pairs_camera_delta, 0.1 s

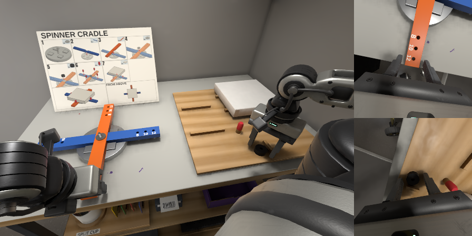R 249 85 465, 0 76 65, -72 -45 53, 53. L -204 167 363, -6 50 86, 98 -12 14, 56. Base. Head -40 40. Camera 398, 0 -76 -64

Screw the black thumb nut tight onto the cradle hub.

R: position x=+0 y=+6 z=+5 rotation rx=+0.1 ry=+0.0 rz=+0.0 | L: position x=-1 y=+5 z=+8 rotation rx=+0.1 ry=+0.0 rz=+0.0 | base forward=+0 left=+0 turn_left=+0.0 | head pan=+0.1 tilt=+0.0
